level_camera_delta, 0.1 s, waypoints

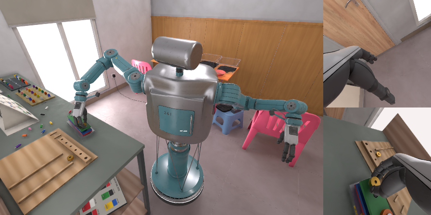R -461 593 719, 0 100 0, -14 0 -99, 21, tips 10 29 124, 24 62 124, 7 66 126. L 585 627 538, 0 100 0, 31 0 95, 96, tips 15 12 123, 21 -106 124, 4 -106 125. Base. Camera 676, -1 56 83, 100 1 0

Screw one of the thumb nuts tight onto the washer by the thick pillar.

R498500501500502499485t518527490i497491497m499483493 L500499500 B500499500
